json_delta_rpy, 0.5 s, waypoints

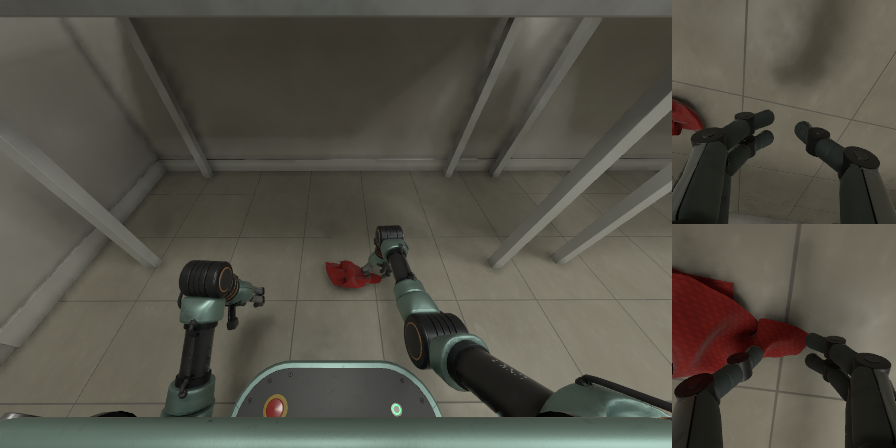R 555 -154 41, 0 4 -100, 18 -98 -4, 42, tips 0 -30 145, 12 29 147, -12 29 147. L 384 247 196, 21 0 -98, -17 98 -4, 20, tips 0 19 146, 12 -18 146, -12 -18 146. Base. Head 0 49. Camera 130 0 819, 66 0 -75, 0 -100 0

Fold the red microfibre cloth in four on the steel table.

{"right": {"position": {"x": -1.7, "y": 5.4, "z": -20.1}, "rotation": {"roll": -2.1, "pitch": -0.3, "yaw": -0.1}, "thumb": {"thumb_x": 0.0, "thumb_y": 0.1, "thumb_z": 0.0}, "index": {"index_x": 0.0, "index_y": -0.2, "index_z": 0.0}, "middle": {"middle_x": 0.0, "middle_y": -0.2, "middle_z": 0.0}}, "left": {"position": {"x": 0.0, "y": -0.1, "z": 0.1}, "rotation": {"roll": -0.1, "pitch": 0.0, "yaw": 0.0}, "thumb": {"thumb_x": 0.0, "thumb_y": 0.0, "thumb_z": -0.1}, "index": {"index_x": 0.0, "index_y": -0.1, "index_z": 0.0}, "middle": {"middle_x": 0.0, "middle_y": -0.1, "middle_z": 0.0}}, "base": {"forward": 0.0, "left": -0.1, "turn_left": 0.0}}
